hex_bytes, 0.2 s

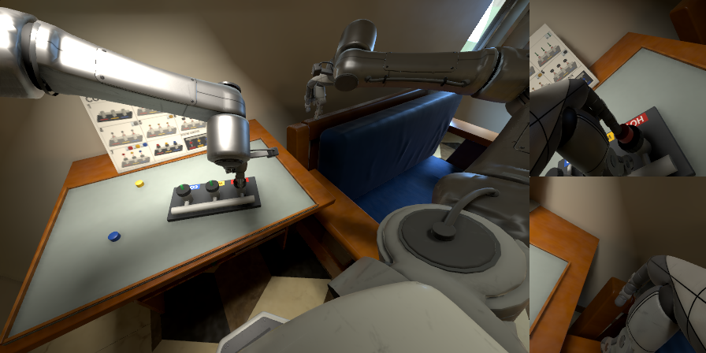R 167 275 603, 0 100 0, -24 0 97, 29, tips 14 20 134, 17 82 135, 7 47 80, -11 43 71. L -78 380 383, 0 100 3, 27 3 -96, 19, tips 15 -26 134, 16 -74 135, 7 -47 79, -11 -43 71. Base. Camera 504, 0 70 71, 100 0 0

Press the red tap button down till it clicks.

7FF804803800800800B988008008008008008008008008008008008007FF7FF7AE800800800CF1800800800800800800800800800800800800800800800
